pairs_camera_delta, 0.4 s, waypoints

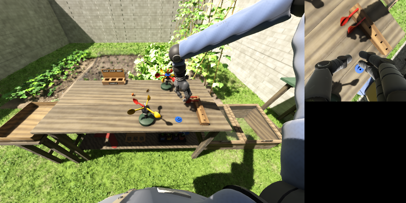R 241 -33 797, 30 66 69, 63 40 -66, 18, tips 0 -21 177, 15 20 178, -15 20 178. Base. Camera 1508, 0 -72 -70

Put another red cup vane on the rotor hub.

position x=+98 y=-15 z=+71 rotation rx=+0.0 ry=+27.5 rz=+25.4 grip=+1 thumb thumb_x=+0 thumb_y=+0 thumb_z=+0 index index_x=+0 index_y=+0 index_z=+0 middle middle_x=+0 middle_y=+0 middle_z=+0 | base forward=+0 left=+0 turn_left=+0.0
